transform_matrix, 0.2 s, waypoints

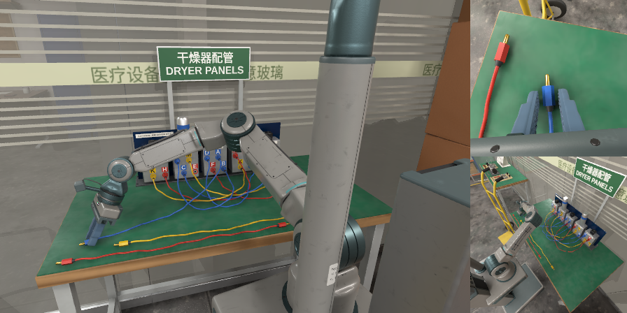R 488 473 16, -9 50 -86, 98 18 0, 24. Camera -305 373 535, 85 -38 -36, -41 -91 1
matrix: -0.151 0.984 -0.090 0.488 0.850 0.176 0.496 0.473 0.504 -0.001 -0.863 0.016; gripper: 0.024

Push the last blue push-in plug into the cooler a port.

matrix: -0.151 0.985 -0.089 0.488 0.850 0.175 0.496 0.473 0.504 -0.001 -0.863 0.016; gripper: 0.000
